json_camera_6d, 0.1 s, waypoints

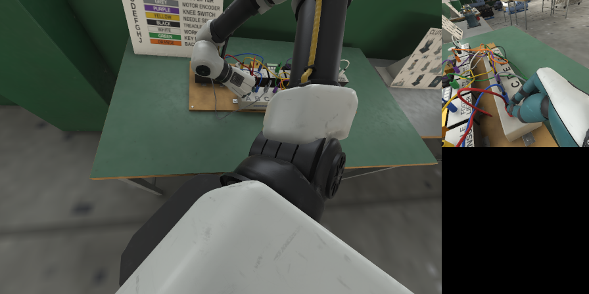R 113 -249 585, 36 -20 91, 81 55 -20, 0, tips 15 39 125, 17 50 125, 6 44 71, -10 41 63, -21 39 57. Base. Head -50 60. Camera 524, 12 -40 -91
{"arm": {"position": [0.113, -0.249, 0.585], "rotation": [0.462, -0.809, -0.364, 0.810, 0.552, -0.199], "gripper": 0.000, "thumb": [0.015, 0.039, 0.125], "index": [0.017, 0.050, 0.125], "middle": [0.006, 0.044, 0.071], "ring": [-0.010, 0.041, 0.063], "little": [-0.021, 0.039, 0.057]}, "base": [0.000, 0.000, 0.000], "head": [-0.875, 1.047]}

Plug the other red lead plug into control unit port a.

{"arm": {"position": [0.114, -0.249, 0.585], "rotation": [0.471, -0.802, -0.367, 0.808, 0.559, -0.184], "gripper": 0.009, "thumb": [0.015, 0.028, 0.125], "index": [0.016, 0.063, 0.126], "middle": [0.006, 0.044, 0.074], "ring": [-0.010, 0.041, 0.065], "little": [-0.021, 0.039, 0.059]}, "base": [0.001, 0.000, -0.001], "head": [-0.875, 1.046]}
